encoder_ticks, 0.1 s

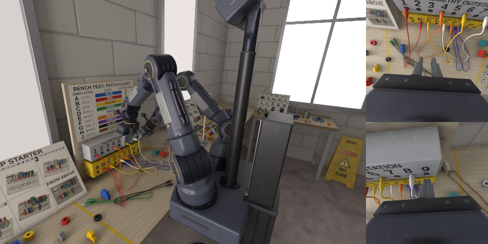R joints -27 53 -33 95 -22 -1 30, 644 -164 174, 65 0 -76, -1 -100 0, 0. L joints -40 37 -25 97 -13 42 27, 518 77 262, 26 0 -96, 0 -100 0, 21. Torso joints 583. Base. Camera -167 678 679, 47 -82 -32, -86 -51 4
1744,2649,1678,3129,1796,2032,2386,0,1593,2466,1760,3146,1899,2524,2350,21,583,0,0,2048

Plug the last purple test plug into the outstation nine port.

1751,2651,1684,3119,1794,2037,2384,0,1593,2466,1760,3146,1899,2524,2350,21,583,0,0,2048
